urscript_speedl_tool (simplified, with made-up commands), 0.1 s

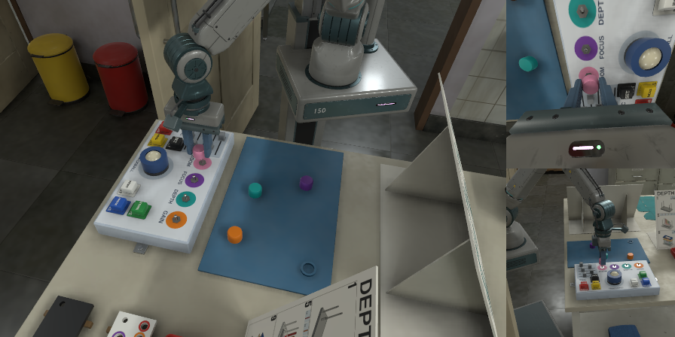R -112 568 586, -1 100 0, -98 -1 22, 29. Camera 645, 1 73 68, 100 -1 0

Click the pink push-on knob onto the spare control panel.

speedl(in_tool([0.001, -0.015, 0.016, 0.00, 0.00, 0.00]), a=5)
rq_move(255)
